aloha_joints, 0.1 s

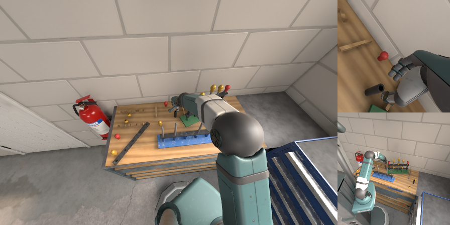R joints -66 41 90 12 -8, 322 602 120, 8 -3 -100, 31 95 -1, 35, tips 15 21 124, 23 72 125, 6 72 125. Torso joints 651. Base. Head 53 54. Camera -16 232 763, 35 47 -81, 80 -60 0
[-1.144, 0.722, 1.565, 0.210, -0.141, 0.37, 0.015, 0.021, 0.124, 0.023, 0.072, 0.125, 0.006, 0.072, 0.125, 0.651, 0.000, 0.000, 0.000, 0.932, 0.949]

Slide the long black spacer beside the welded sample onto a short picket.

[-1.145, 0.736, 1.573, 0.179, -0.142, 0.37, 0.015, 0.021, 0.124, 0.023, 0.072, 0.125, 0.006, 0.072, 0.125, 0.651, 0.000, 0.000, 0.000, 0.931, 0.949]
